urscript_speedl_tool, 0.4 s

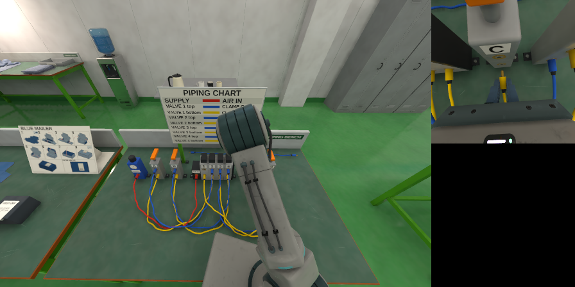R 193 707 438, 0 91 42, 100 1 -2, 13. Base. Camera 764, 0 69 73, 100 0 0

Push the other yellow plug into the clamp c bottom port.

speedl(in_tool([0.009, 0.001, 0.001, 0.00, 0.00, 0.00]), a=5)
rq_move(254)
set_base([0.000, 0.000, 0.000])
